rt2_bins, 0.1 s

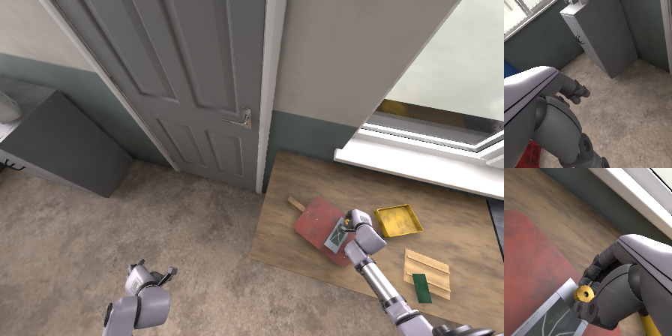R 281 -487 58, -1 -1 -100, 78 -63 0, 17, tips 15 30 124, 22 63 126, 5 61 125, -12 41 56, -27 39 52. L 294 324 179, 12 1 -99, -61 -79 -9, 96, tips 15 12 123, 26 -105 124, 5 -106 125, -16 -106 122, -40 -102 103. Base. Head -15 63. Camera 221 -17 953, 44 -12 -89, -26 -97 0

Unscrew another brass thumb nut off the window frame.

0 128 128 128 128 126 157 248 128 128 128 128 128 128 128 128 128 128 128 128 128 128 128 128 128 128 128 128 128 0 128 128 128 128 128 128 128 128 128 128 128 128 128 128 128 128 128 128 128 128
